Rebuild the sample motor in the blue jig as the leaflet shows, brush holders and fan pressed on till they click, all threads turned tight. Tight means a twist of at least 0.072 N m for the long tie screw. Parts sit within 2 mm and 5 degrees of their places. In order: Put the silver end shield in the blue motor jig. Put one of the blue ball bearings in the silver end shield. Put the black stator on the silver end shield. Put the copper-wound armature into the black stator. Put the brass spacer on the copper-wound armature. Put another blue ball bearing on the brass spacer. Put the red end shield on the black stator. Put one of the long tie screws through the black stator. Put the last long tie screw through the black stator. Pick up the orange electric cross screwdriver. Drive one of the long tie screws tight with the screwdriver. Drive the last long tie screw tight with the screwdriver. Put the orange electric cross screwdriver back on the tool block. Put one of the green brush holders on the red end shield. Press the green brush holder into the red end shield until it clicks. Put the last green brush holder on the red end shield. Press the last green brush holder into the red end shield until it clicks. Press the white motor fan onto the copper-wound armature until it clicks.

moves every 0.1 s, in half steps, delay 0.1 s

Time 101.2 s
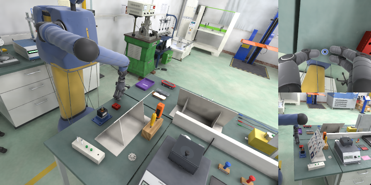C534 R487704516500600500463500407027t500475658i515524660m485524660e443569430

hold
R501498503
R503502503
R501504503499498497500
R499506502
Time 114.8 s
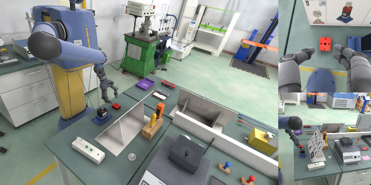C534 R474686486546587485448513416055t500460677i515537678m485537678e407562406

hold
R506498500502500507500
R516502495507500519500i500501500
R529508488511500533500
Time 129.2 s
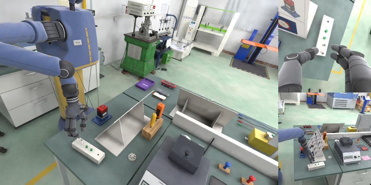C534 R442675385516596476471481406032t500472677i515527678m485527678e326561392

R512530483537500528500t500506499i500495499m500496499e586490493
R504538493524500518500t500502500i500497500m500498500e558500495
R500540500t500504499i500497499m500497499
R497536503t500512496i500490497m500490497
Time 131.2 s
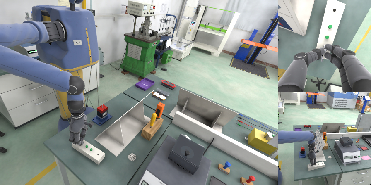C534 R443687382503600493473494404000t500492676i515509678m485509677e339563391

hold
Ri500494498
hold
Ri500493498
hold
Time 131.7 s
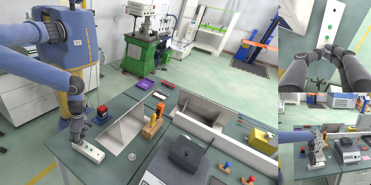C534 R443687382503600493473494404000t500493676i515509678m485507676e339563391

hold
R499476502
R499456502
R499446504
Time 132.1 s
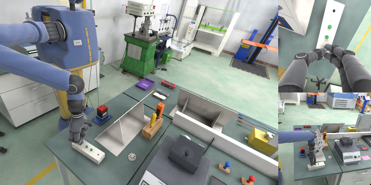C534 R443683382503600493473494404000t500493676i515508678m485507676e338561391

R500448508
R504448522500496500500
R510448543500492500500e503474505
R514448569499490502500
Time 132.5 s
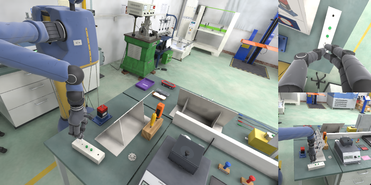C534 R444673387504600493475494403000t500493676i515508678m485507676e336557392

R521444593499488502500
R523444608500486500500
R524444612502484501500e529466507
R523448614502484501500
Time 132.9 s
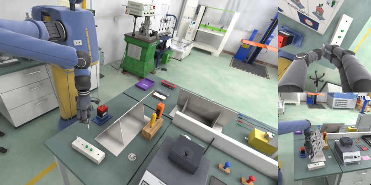C534 R448662407505600493485493401000t500493676i515508678m485507676e342550394

R524450617501486503500
R526454619501486503500
R526458619502484501500e558460516
R523470614502484501500e559440525
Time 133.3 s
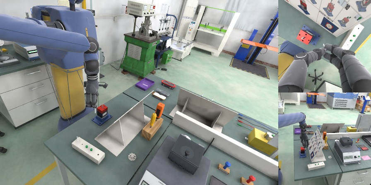C534 R453653428505600493494493400000t500493676i515508678m485507676e350544395

R521486601502488501500e557446524
R514522563504492501500e543490509
R505550525
R499542502i500492497
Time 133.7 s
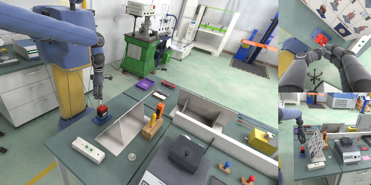C534 R457656445504600494502494400000t500493676i515508678m485507676e364536400

R498514499
R499498504
hold
hold
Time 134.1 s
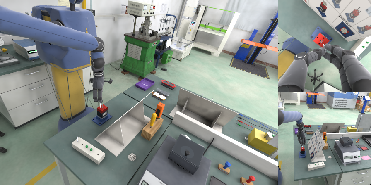C534 R457658445505600495502495400000t500493676i515508678m485507676e364538399

hold
hold
R499498502
R499498502
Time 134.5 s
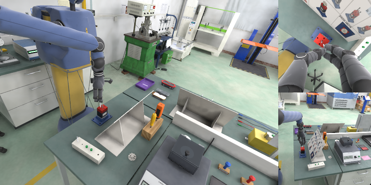C534 R457658445505600495502495400000t500493676i515508678m485507676e364538399

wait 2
R499498502498500499500
R499502497497500497500
R497504495495500496500
R494504494495500496500
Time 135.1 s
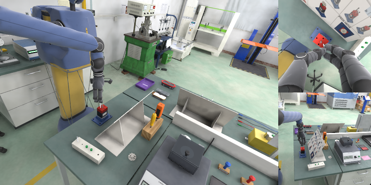C534 R457659444506600493502493400000t500493676i515508678m485507676e363538399

R495502496
R497502501498500499500
R501502504498500499500
hold
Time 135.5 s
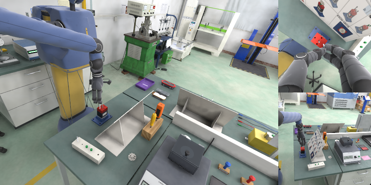C534 R456660443507599491502491400000t500493676i515508678m485507676e363539398

R499500502
R499500502
R499502502
hold
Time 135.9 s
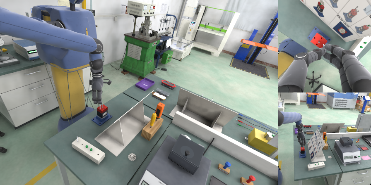C534 R456661443508599491502491400000t500493676i515508678m485507676e363539398

R499502504
R499502504
R499506504
R499508504
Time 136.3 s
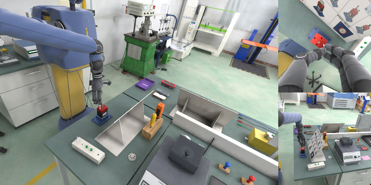C534 R456662443508599491502491400000t500493676i515508678m485507676e363540398

R499508504
R499508502
R499508502
R499508504
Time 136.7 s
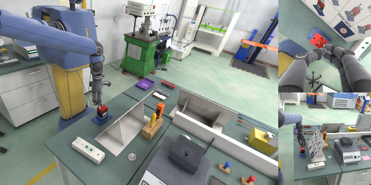C534 R456665443507599491502491400000t500493676i515508678m485507676e364542398

R501508504
R501508504t500504498i500492496m500498499
R499508502
R499508504
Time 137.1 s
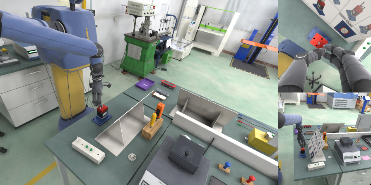C534 R456667443507599491502491400000t500492676i515508678m485507676e365543397

R499508504e501506498
R499508504e499506497
R499508502e499508497
R499510502
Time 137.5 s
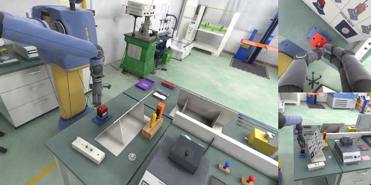C534 R456669443507599491502491400000t500492676i515507678m485506676e366544397

R499508502
R499510504
R499508504
R499508504
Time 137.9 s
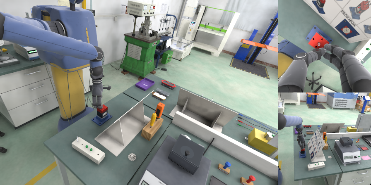C534 R456672443507599491502491400000t500492676i515507678m485506676e366545397

R499506502
hold
hold
hold
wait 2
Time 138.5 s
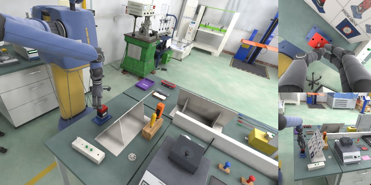C534 R456673443508599491502491400000t500492676i515507678m485506676e367546397

R499496504
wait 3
Rt500503499i500496498m500499500
R499496504t500499500i500499500m500499500
Rt500498500i500501500m500502500
Rt500497500i500503500m500503500
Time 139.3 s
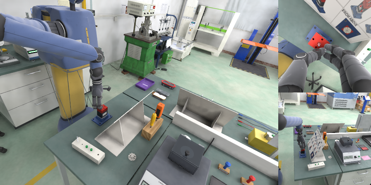C534 R456673443508599491502491400000t500491676i515508678m485506676e366546397

R501496503t500497500i500504500m500505500
Rt500493500i500507500m500507501
hold
Rm500505501
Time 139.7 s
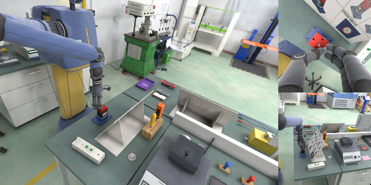C534 R456673443508599491502491400005t500485676i515514678m485512677e367546397

Rm500503501
hold
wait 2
R499478504t500498500i500502500m500502500
R496460499498504499500
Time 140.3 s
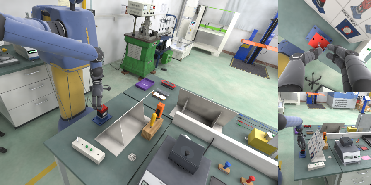C534 R456672443507599491502491400011t500483676i515516678m485516678e366545397

R486460477495522494500
R473474452493542487500e435498494
R461490431491554482500e418514489
R457498422490558480500e414526488
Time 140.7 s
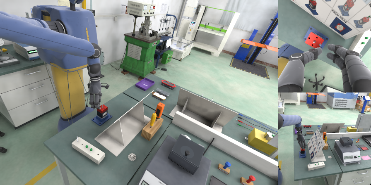C534 R452666436511598486481488403015t500481676i515518678m485518678e354544396

R458506420490560478500
R460510420491560476500
R459512422491560474500
R459512422493558470500e409548497
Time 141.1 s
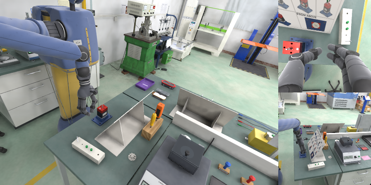C534 R444668418518595474440490421015t500481676i515518678m485518678e336552393

R457514422493558468500e399548500
R459514424493554468500e403550503
R464512434494546471500
R474508448497536476500
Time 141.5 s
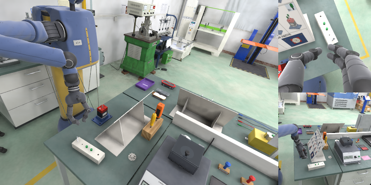C534 R435671400526589462413504451015t500481676i515518678m485518678e317561394

R486506472498522487500
R494500492
hold
hold
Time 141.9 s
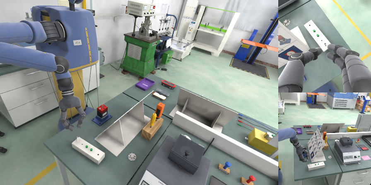C534 R432672395528586458408511463015t500481676i515518678m485518678e313564394

R506498494510500509500
R514502483521502519500
R520508475531502527500
R521516473537502530500e578472493
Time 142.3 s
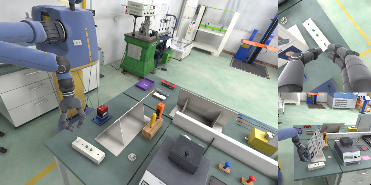C534 R434673392520592466407507464015t500481676i515518678m485518678e320561393

R515522478538502533500
R513530485536502532500
R506548494524502522500
R502558501
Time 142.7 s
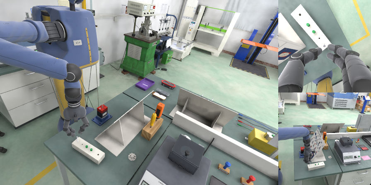C534 R437680388498600492406495466015t500481676i515518678m485518678e338558392

R497542503
hold
hold
hold
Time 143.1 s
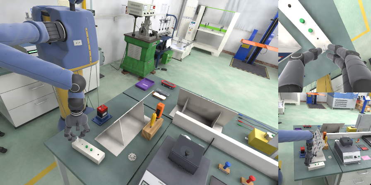C534 R437687388496600494406494466015t500481676i515518678m485518678e340561391

R501496503498498499500t500503500i500496500m500496500
Rt500504500i500495500
R501496503i500495500m500496500
Rt500504500i500495500m500495500
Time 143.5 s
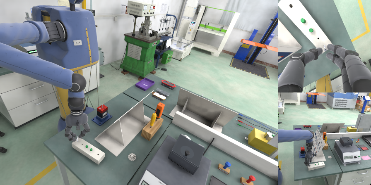C534 R437687388496600493407494465009t500484676i515515678m485515678e340561391

Rt500504500i500495500
Rt500504500i500495500m500495500
Rt500504500i500495500m500495500
Rt500504500
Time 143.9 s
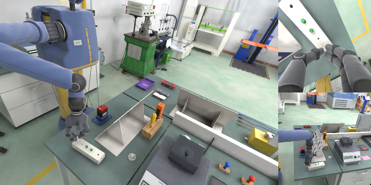C534 R437687388496600493406494465000t500488676i515510678m485510678e340561391

Rt500501500i500498499m500499500
Rt500503498i500496497m500498498
Rt500506497i500494497m500496498
hold
